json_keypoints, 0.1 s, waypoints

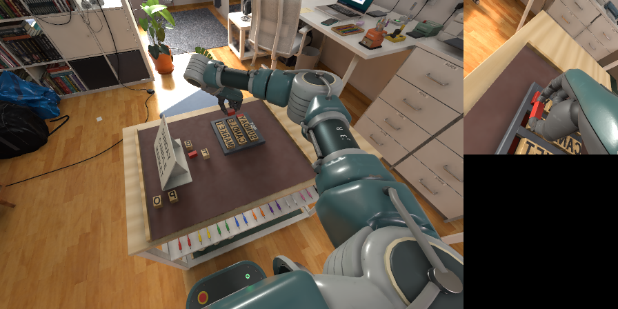R 644 -226 70, 1 -1 -100, 5 -100 1, 13, tips 15 28 124, 16 68 125, 6 44 65, -9 41 57, -21 41 52. Base. Camera 123 -28 548, 54 -21 -81, -36 -93 0
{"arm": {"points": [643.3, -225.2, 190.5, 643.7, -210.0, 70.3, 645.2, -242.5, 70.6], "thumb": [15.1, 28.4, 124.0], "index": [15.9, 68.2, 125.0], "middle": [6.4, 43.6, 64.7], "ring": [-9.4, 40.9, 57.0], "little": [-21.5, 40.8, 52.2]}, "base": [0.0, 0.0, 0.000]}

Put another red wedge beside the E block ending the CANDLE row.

{"arm": {"points": [641.6, -219.3, 187.9, 642.0, -209.6, 67.9, 642.1, -229.6, 67.9], "thumb": [16.0, 40.3, 120.4], "index": [17.4, 55.4, 121.9], "middle": [6.3, 44.1, 63.8], "ring": [-10.3, 42.6, 56.0], "little": [-21.3, 41.2, 51.4]}, "base": [-0.1, 0.1, -0.001]}
